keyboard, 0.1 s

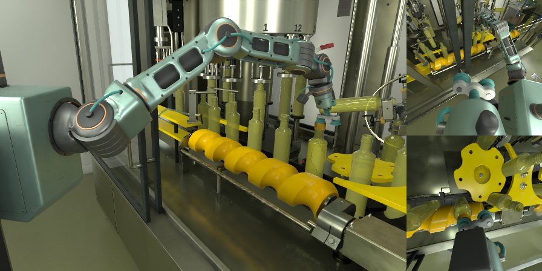R 408 247 899, 36 93 1, 66 -24 -71, 40. L -416 -140 964, 79 61 -5, -14 11 -98, 40. Camera 666, 0 31 95, 100 0 0

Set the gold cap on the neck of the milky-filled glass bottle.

-
